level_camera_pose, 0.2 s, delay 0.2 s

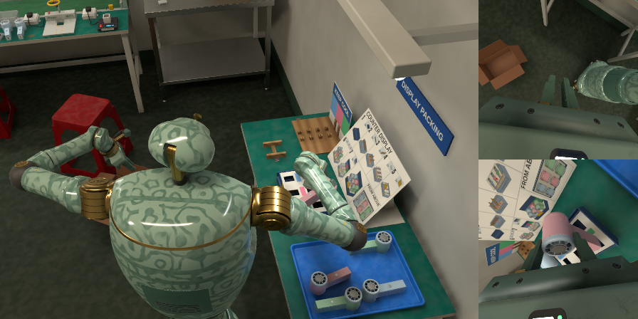R 284 1293 1152, 39 85 36, -41 51 -76, 56. L -451 1276 1238, 39 90 18, 42 0 -91, 14. Base. Camera 1489, -2 71 70, 100 2 0
R571823538539585536459551424056 L387819559539590518542500409014 B500500500

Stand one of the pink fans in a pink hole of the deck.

R566822545561568540477563426046
